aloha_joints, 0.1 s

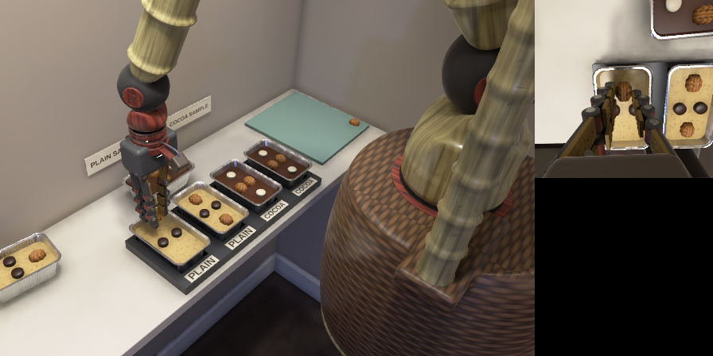R joints -25 23 46 90 0 21 25, 491 215 93, 0 0 -100, 0 -100 0, 22. Torso joints 426. Base. Camera -101 669 796, 45 -62 -64, -77 -63 7
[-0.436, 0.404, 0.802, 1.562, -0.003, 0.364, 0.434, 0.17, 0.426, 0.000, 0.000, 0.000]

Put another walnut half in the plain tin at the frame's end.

[-0.436, 0.409, 0.803, 1.559, -0.003, 0.361, 0.434, 0.16, 0.426, 0.000, 0.000, 0.000]
